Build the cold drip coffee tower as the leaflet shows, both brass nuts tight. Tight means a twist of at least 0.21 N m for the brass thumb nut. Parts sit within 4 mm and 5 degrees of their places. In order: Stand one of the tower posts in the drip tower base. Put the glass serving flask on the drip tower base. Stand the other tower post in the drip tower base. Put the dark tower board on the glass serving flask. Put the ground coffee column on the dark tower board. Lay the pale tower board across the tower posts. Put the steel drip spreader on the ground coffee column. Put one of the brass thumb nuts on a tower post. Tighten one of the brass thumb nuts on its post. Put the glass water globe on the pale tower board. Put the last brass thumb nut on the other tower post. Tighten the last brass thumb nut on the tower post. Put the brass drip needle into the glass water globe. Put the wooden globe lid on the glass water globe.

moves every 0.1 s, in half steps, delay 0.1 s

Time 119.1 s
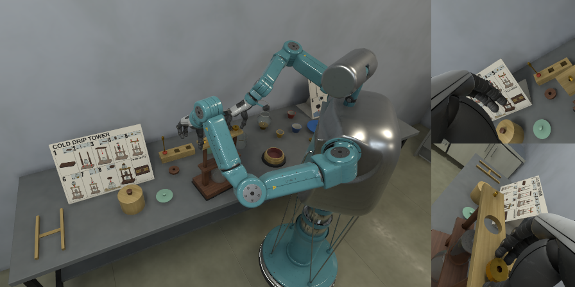C541 R529693501500600501405500470037t515521624i521572625m504572625e594632567 L483663442501600500570500429075t515498624i521409626m504409625e531666385

R496500501497414500500
R497500500499416499500
R499500501499414499500
R500502500500408500500
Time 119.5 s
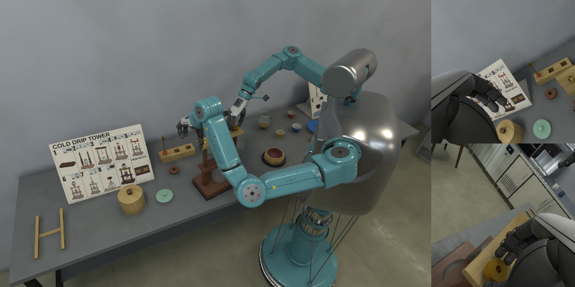C541 R528692502500600500440500420037t515521624i521572625m504572625e594641570 L483663442500600500570500429075t515498624i521409626m504409625e531666385

R500502500500402500500
R500500500500396500500
R499500499500392500500
R499502499501392501500e434508410
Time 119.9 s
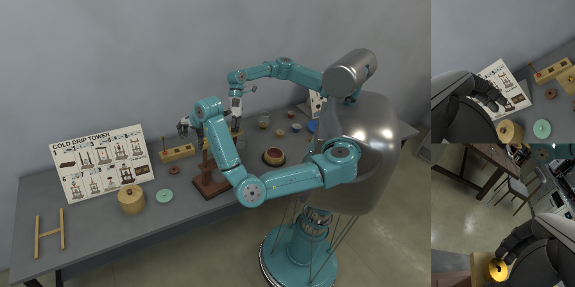C541 R528692502500600499508499400037t515521624i521572625m504572625e584650560 L483663442500600500570500429075t515498624i521409626m504409625e531666385

R499502499503392500500
R500500500503394500500
R501500499503408500500
R500500500504424501500e473482411
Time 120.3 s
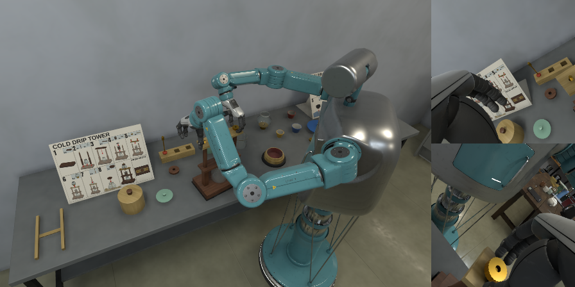C541 R528693501500600498573499431037t515521624i521572625m504572625e573650539 L483663441501600500570500429075t515498624i521409626m504409625e531666385

R501500501504434501500e481470422
R501498501504450501500e487468439
R499498501
R499500501503492500500
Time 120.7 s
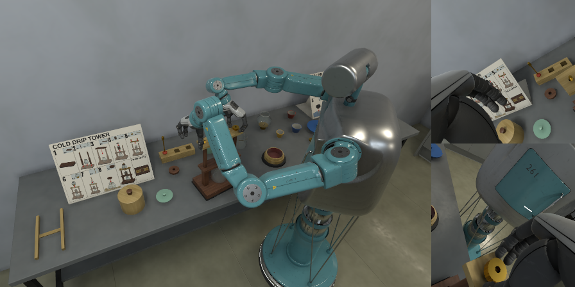C541 R528692501500600499592500460037t515521624i521572625m504572625e570645528 L483663441501600500570500429075t515498624i521409626m504409625e531666385

hold
hold
hold
hold
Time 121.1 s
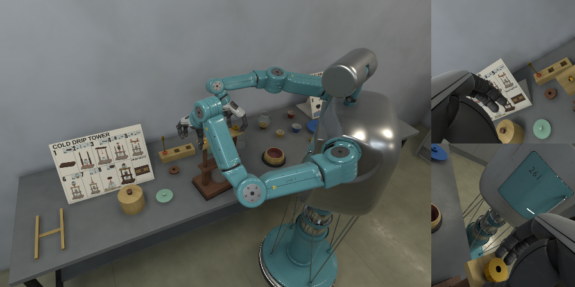C541 R528693501500600500592500461037t515521624i521572625m504572625e570645527 L483663442501600500570500429075t515498624i521409626m504409625e531666385

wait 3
R500502500500502500500t500505500i500496500m500495500
hold
Rt500505500i500496500m500495500
R500500500500502500500t500504500i500496500m500495500
Rt500504500i500496500m500495500
